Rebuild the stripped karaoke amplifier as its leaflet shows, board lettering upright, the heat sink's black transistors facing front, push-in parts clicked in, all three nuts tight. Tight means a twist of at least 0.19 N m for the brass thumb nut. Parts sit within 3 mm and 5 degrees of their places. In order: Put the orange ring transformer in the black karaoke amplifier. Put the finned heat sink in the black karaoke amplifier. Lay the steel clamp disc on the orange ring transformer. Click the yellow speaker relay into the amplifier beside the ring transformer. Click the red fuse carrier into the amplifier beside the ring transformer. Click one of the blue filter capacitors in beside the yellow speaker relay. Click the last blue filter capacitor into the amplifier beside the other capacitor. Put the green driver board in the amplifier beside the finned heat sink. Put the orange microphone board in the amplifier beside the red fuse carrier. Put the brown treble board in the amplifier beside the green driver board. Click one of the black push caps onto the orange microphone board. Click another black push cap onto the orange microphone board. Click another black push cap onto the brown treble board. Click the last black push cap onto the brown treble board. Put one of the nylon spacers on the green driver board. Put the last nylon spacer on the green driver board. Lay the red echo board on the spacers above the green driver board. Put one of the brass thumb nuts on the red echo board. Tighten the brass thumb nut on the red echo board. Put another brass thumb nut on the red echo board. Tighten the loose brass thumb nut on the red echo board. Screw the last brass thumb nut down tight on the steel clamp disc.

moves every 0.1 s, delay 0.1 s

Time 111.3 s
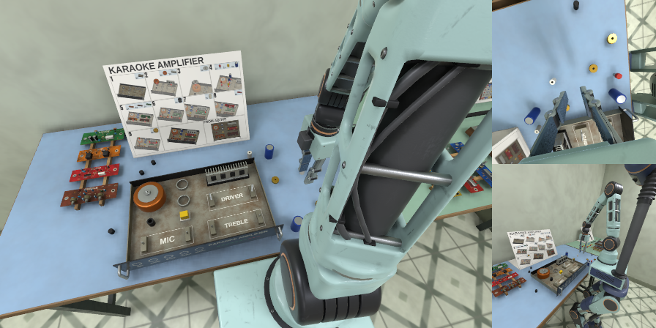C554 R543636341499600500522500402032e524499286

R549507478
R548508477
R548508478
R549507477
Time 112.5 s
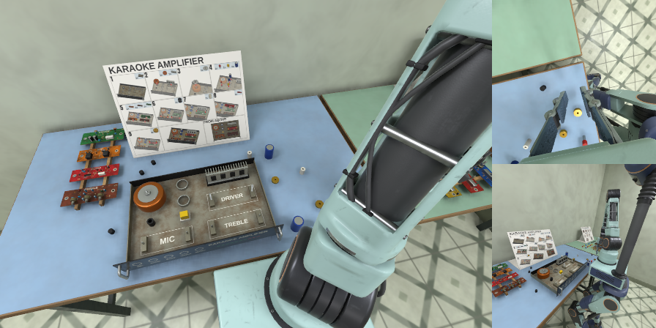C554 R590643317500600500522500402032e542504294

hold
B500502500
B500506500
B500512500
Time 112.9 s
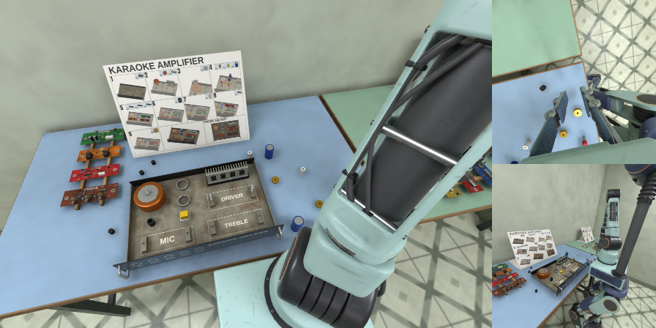C554 R590643317500600500522500402032e541504294

B501518500
B501524500
B501528499
B501531499
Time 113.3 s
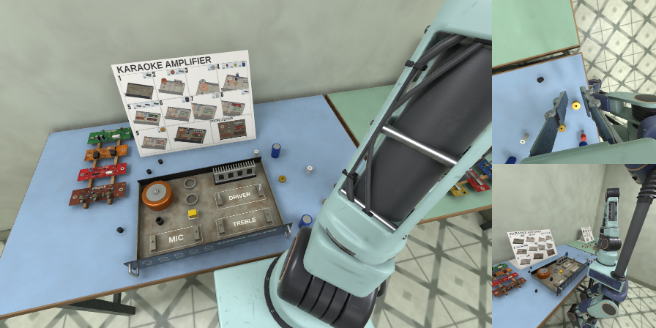C554 R590643317500600500522500402032e541504294

B502533500
B502535500
B501535499
B501534499
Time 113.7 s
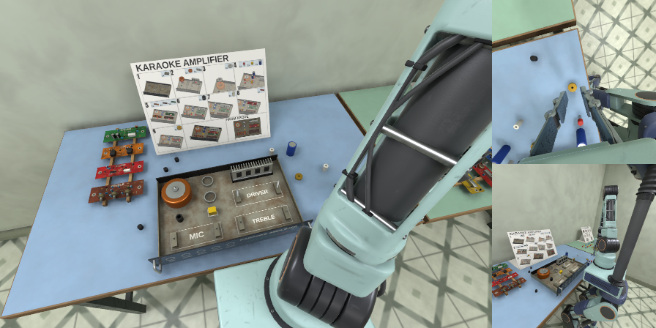C554 R590643317500600500522500402032e542504294

B501533500
B501530500
B501527500
B501523499
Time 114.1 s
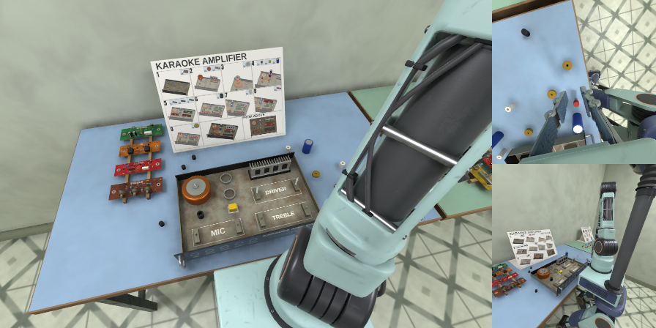C554 R590643317501600500522500402032e542504294

B501518499
B501512500
B500506500
hold
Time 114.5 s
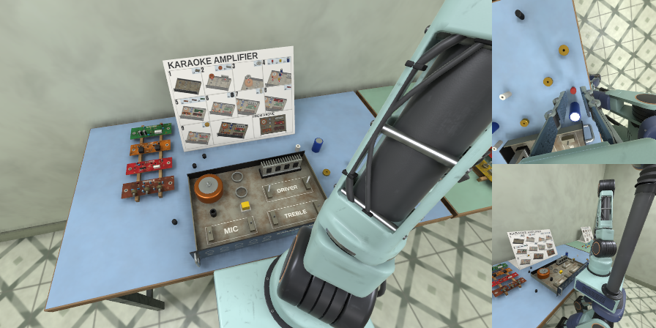C554 R590643317501600500522500402032e542504294

hold
hold
hold
R501505501
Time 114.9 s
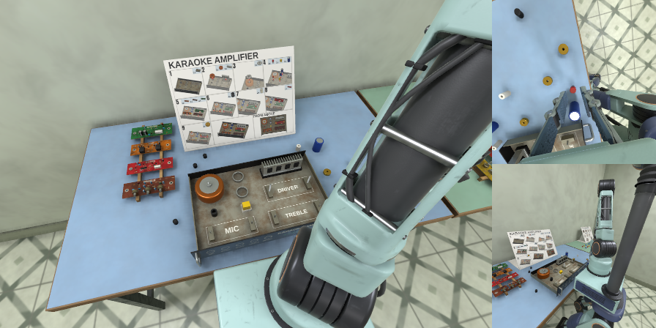C554 R590643317500600500522500402032e541504294

R502510502500501501500
R501509502
R501506500
R500505500
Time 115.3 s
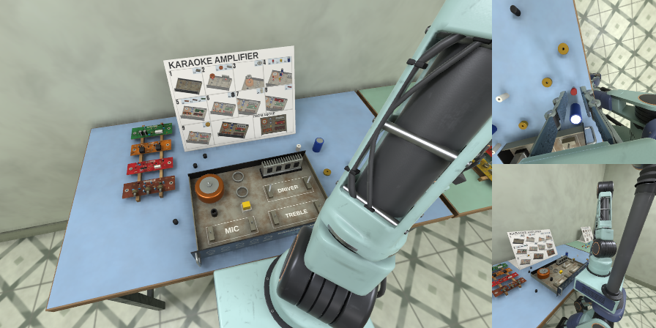C554 R591646318499600500521500402032e544505297

R500507500
R500506500
R500504500
R500502500
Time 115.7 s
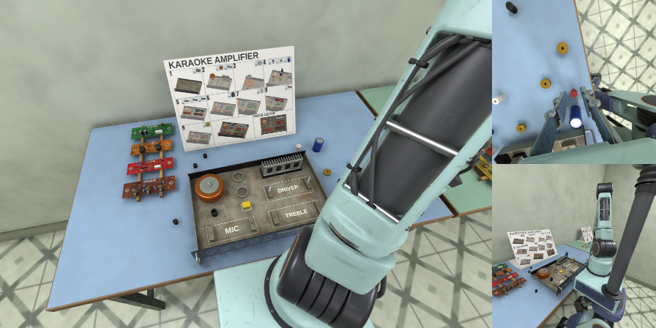C554 R591649318499600500521500402032e545506299

hold
hold
R500500500500500500468
hold
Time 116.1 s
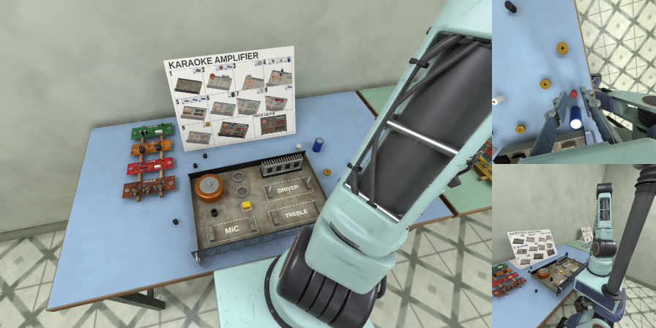C554 R591649318500600500521500402032e546507299

hold
hold
hold
hold
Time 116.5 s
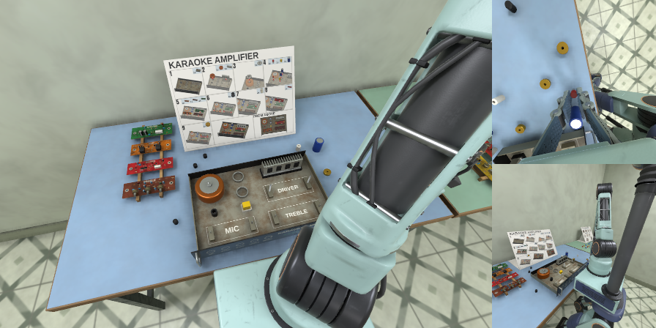C554 R591649318500600500521500402015e546507299

R500498500
R499487502500499500500
R495474505
R484469515500497500500
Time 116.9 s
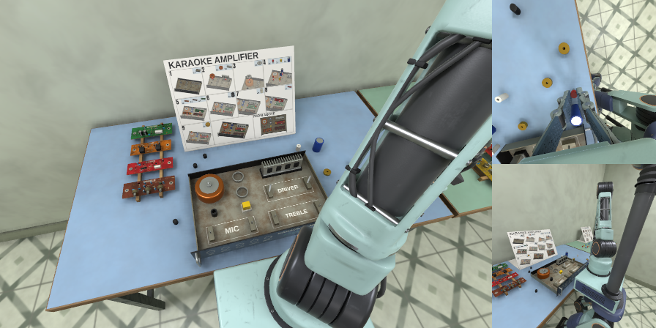C554 R590645318500600500522500402014e544506297

R474471525500496500500
R467480533499495500500
R463490536499495500500
R460496537500496500500
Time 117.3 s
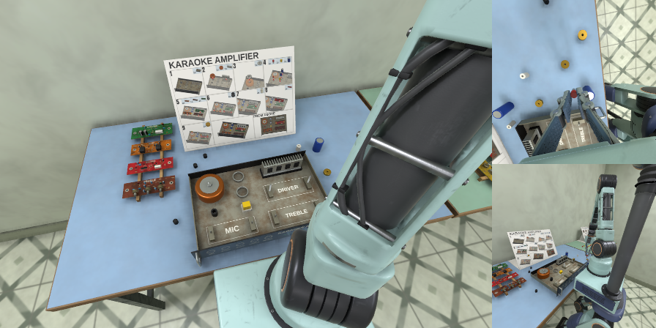C554 R579635330501600500528500404014e534501290

R457497534501496501500
R454496528501495501500
R451497524501495501500
R448498518501496501500
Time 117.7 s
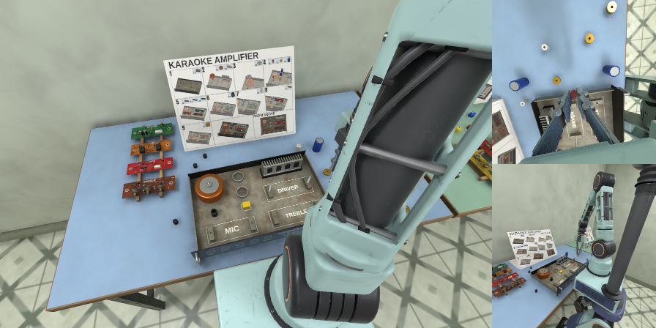C554 R559633344501600500534500406014e528501291

R448498514500496501500
R448498510500495501500
R446498507500495501500
R446499501500495501500
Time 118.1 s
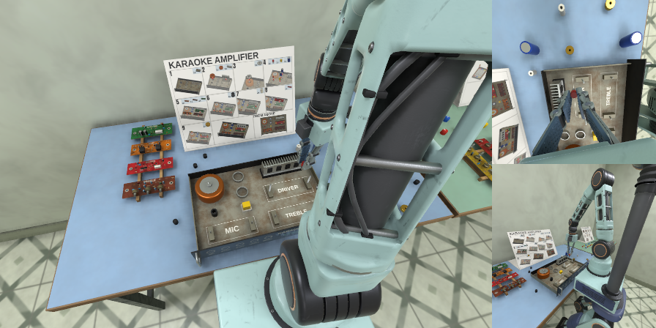C554 R537632350501600500540500409014e523500290

R446500496500496501500
R446500491500496501500
R447500487500495501500
R449501483500495501500
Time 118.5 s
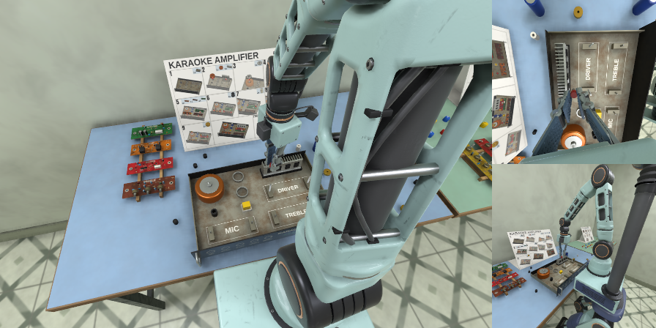C554 R513632348501600500547500411014e518500287

R451501479500496501500
R454502473500496501500
R457502468500495501500
R460503464500495501500
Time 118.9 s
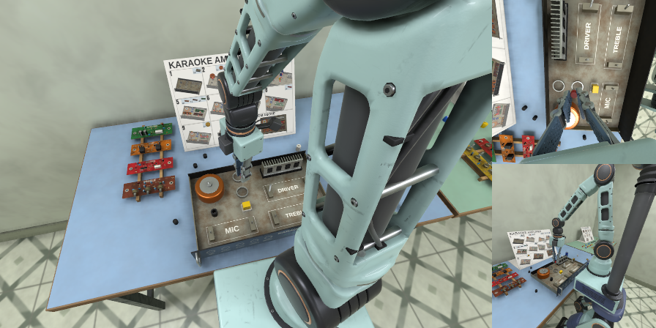C554 R491633338501600501552500415014e514499283

R462504463499496501500
R468508466499496501500
R475513472499497501500
R485514483499498501500
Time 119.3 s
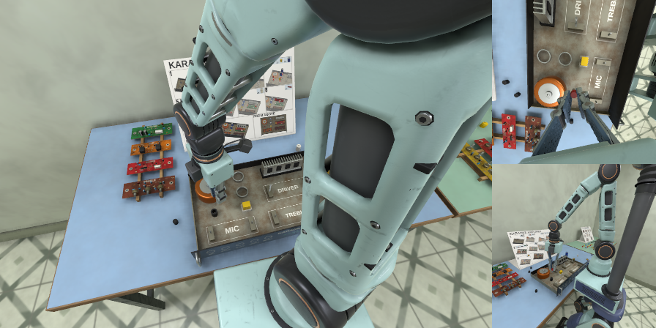C554 R476636323501600501558500418014e512499279

R494512493
R498508498
hold
hold
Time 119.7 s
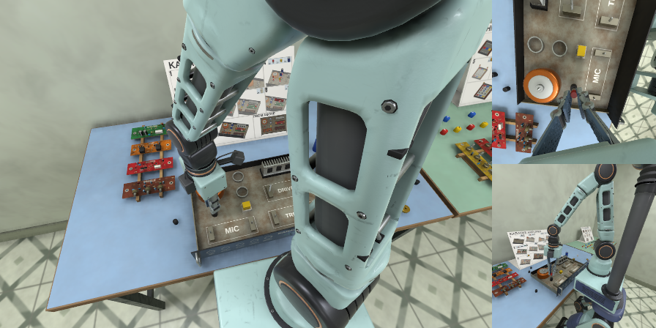C554 R473640320500600500559500419014e508499282

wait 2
R500502500
R500503500
R500504500
R500503500
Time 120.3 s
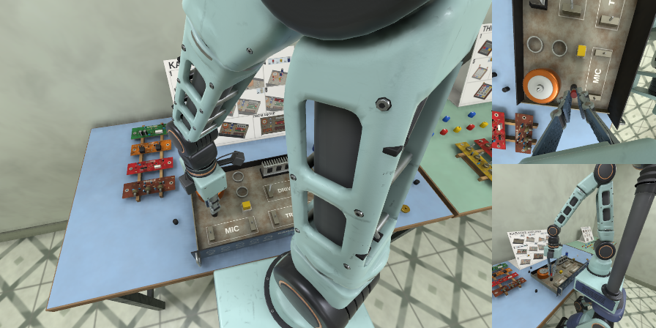C554 R473641320500600500559500419014e508500282

R500503500
R500504500
R500505500
R500506500
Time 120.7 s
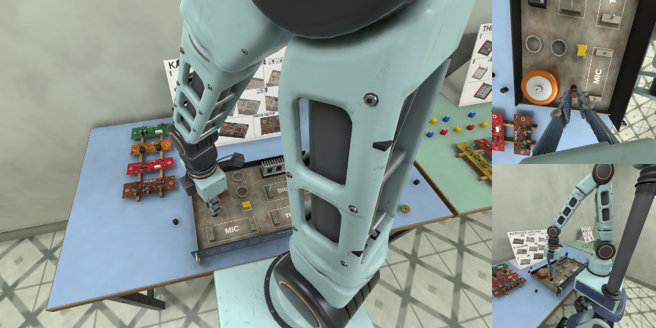C554 R473642320500600500559500419014e507500284

R500506500
R500505501
R500505500
R500506500
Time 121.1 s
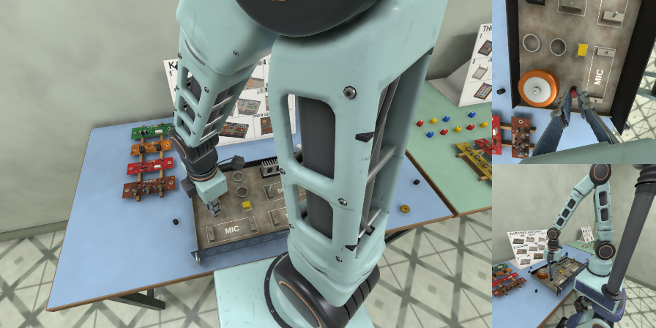C554 R473645320500600500559500419014e505501286

R500506500
R500505500
R500508500
R500510500
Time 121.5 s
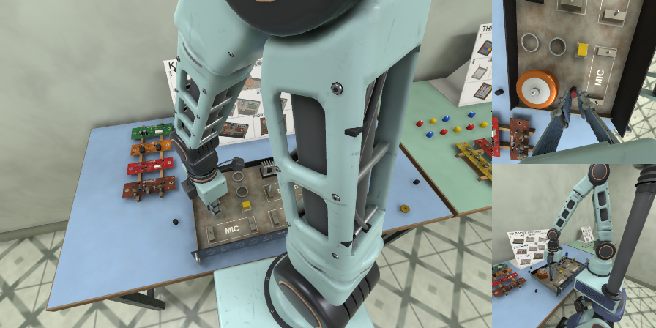C554 R473646320500600500559500419014e504501287

R501510500
R500500501
hold
R500500500
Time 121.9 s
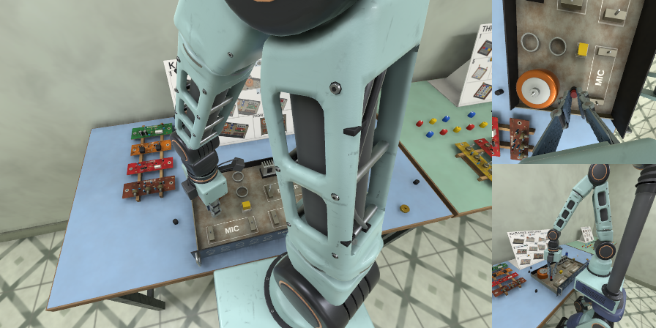C554 R473646320500600500559500419014e504501287

hold
hold
hold
R501500500500500500510
R501500500500500500508
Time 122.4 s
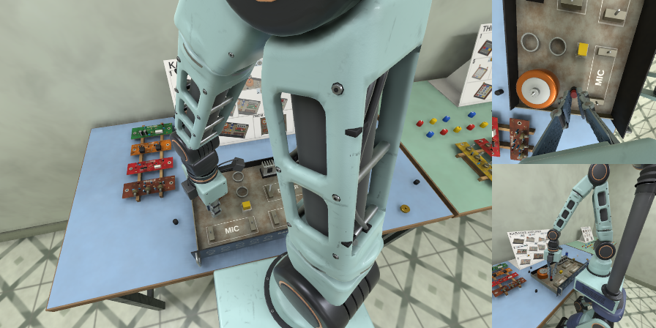C554 R473646320500600500559500419014e504501287

hold
hold
R500498500
R502487502
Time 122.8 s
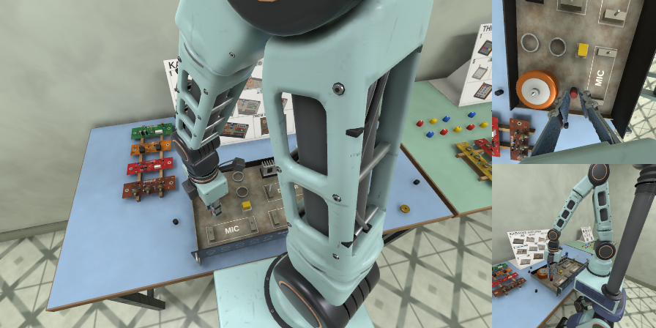C554 R473646320500600500559500419023e504501287

R506476505
R517473513
R529476522500500499523
R538486528
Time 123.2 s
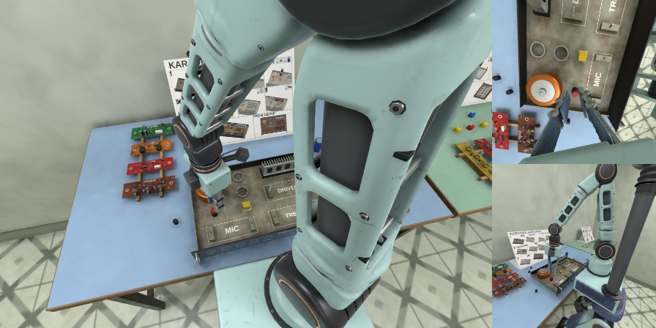C554 R477638323499600500559501419023e511499281

R542495529
R544501526
R547502523
R549501519
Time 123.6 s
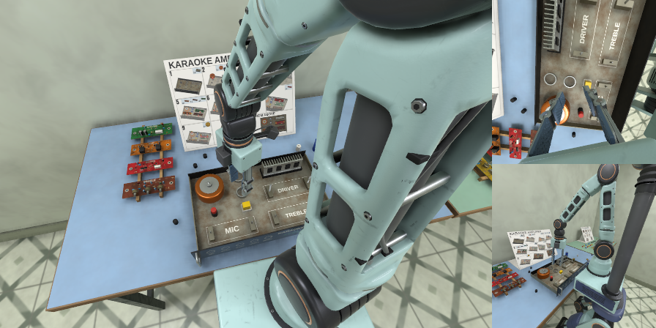C554 R494634334500600500559500419046e516498280

R550501514
R551501509
R552501505
R552501501
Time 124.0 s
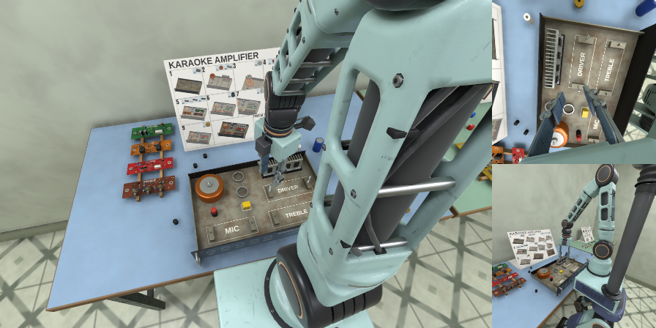C554 R516634341499600500559500419046e519499283

R553501497
R552501492
R551501487
R549502483
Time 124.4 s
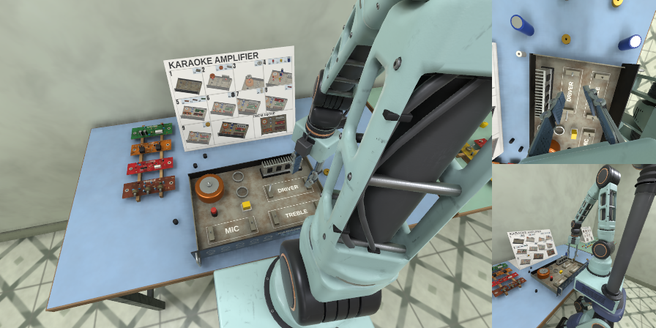C554 R539635339499600500559501419046e524499283

R547502480
R546501475
R543501471
R539503471
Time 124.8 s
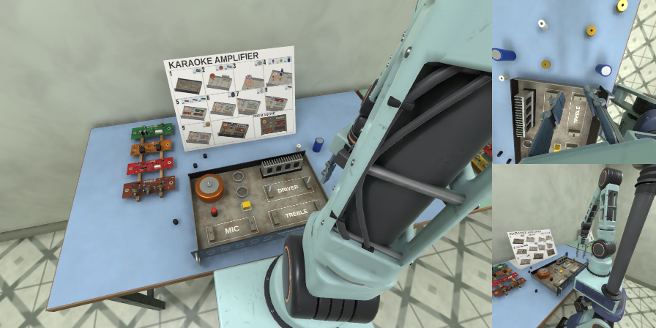C554 R560635330499600501559501419046e528499282

R535505474499501499500
R525507481
R515508489
R506506495
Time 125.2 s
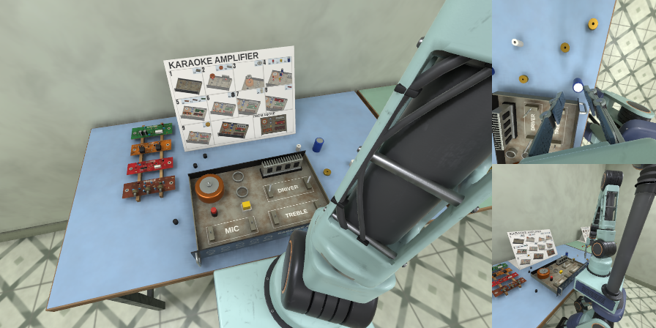C554 R574637319499600500558501419046e532499283

hold
hold
hold
R500505500
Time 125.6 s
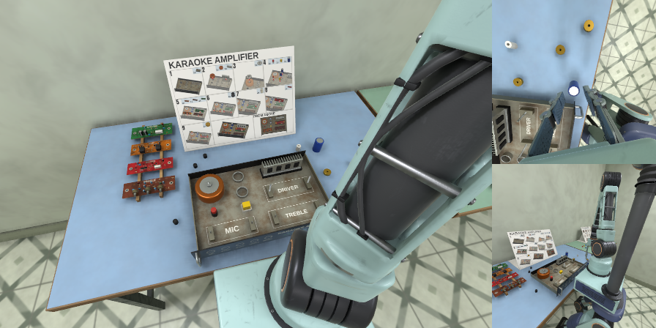C554 R576638317500600500558500419046e533499285

R500511500
R500513500
R500513500
R500513500
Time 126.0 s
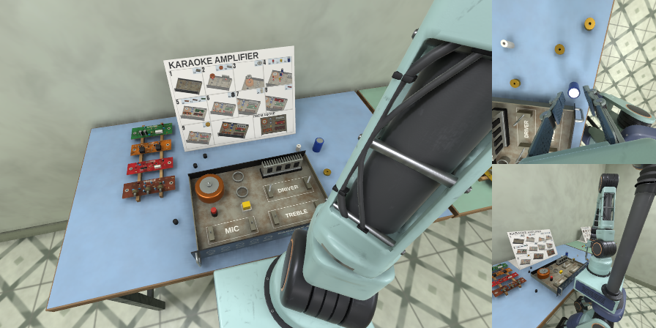C554 R576642317500600500558500419046e534501288

R500513500
R500509500
R500505500
hold
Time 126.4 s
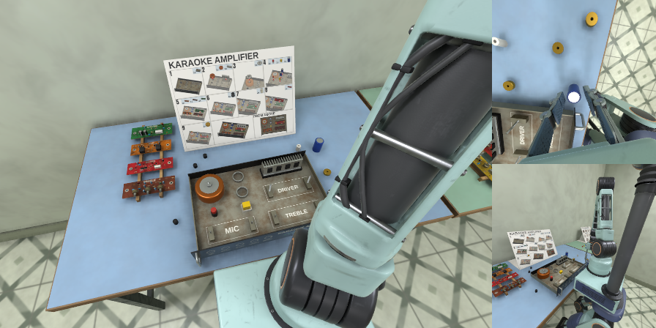C554 R576647318500600500558500419046e537503293

R500501500
hold
R500500500501500500460
R500500500501500500460
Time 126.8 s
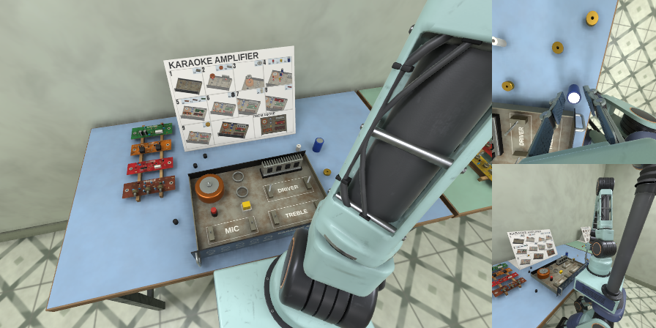C554 R576648318500600500558500419046e537503294

R500500500500500500460
R500500500499500500466
hold
hold
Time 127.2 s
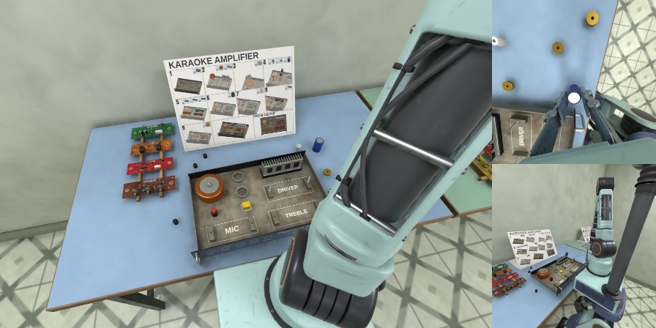C554 R576648318500600500558500419029e537503294

R499494501
R497482505
R492474514
R484472525
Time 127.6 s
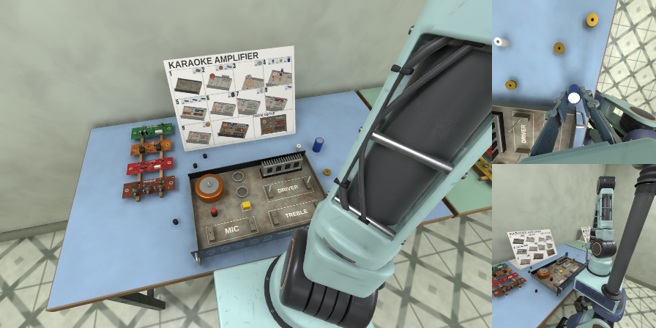C554 R575644318500600500558500419028e535501291

R478477535
R474483540
R473486542
R473488542501500501500
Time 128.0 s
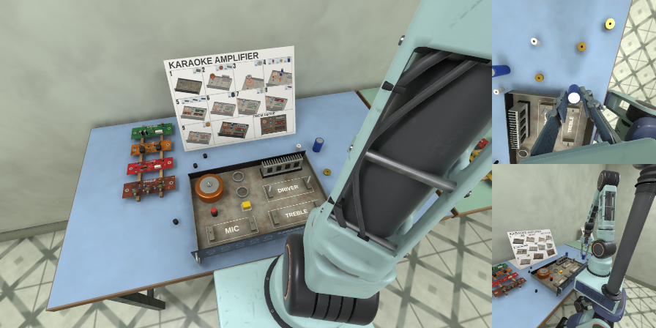C554 R567634332501600499558499419028e529500287

R472488541
R470489539
R467490536
R463492533
